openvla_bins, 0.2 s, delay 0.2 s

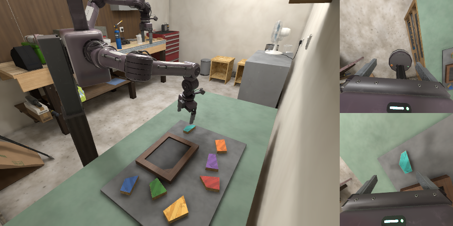R 88 15 976, -6 75 65, 52 58 -63, 110. L -169 -531 1252, 1 85 52, 55 43 -71, 110. Base. Camera 638, -1 -85 -53

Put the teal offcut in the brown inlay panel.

133 128 125 121 114 111 255 128 128 128 128 128 128 255 128 128 128
